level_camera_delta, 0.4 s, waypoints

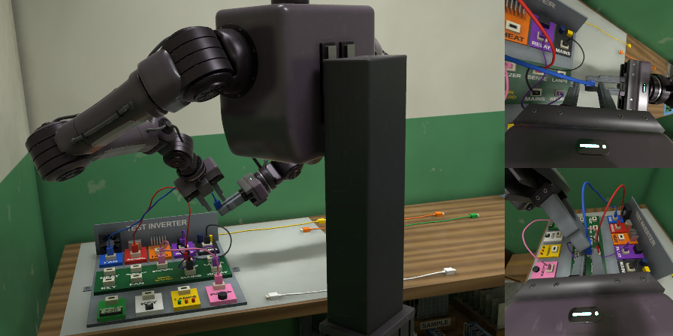R -99 434 1390, -84 50 -20, -24 -1 97, 11. L -117 406 1376, 31 76 56, 84 -50 21, 34. Base. Camera 1442, -1 23 97, 100 5 0

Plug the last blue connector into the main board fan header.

R500500500500500500489 L501494500495502515500 B500500500
